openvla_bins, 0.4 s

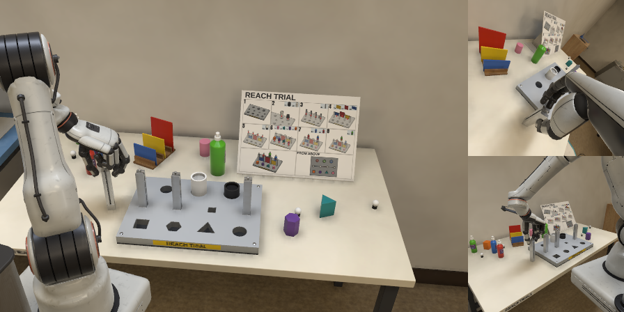R -395 43 1403, -3 83 56, 98 -9 18, 39, tips 21 35 176, 34 97 178, 9 94 177, -14 57 94, -30 56 84. Base. Camera 1736, 2 -83 -56

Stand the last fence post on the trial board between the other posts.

128 133 131 128 128 128 50 128 132 128 128 124 128 128 124 128 128 128 128 128 128 128 128 128 128
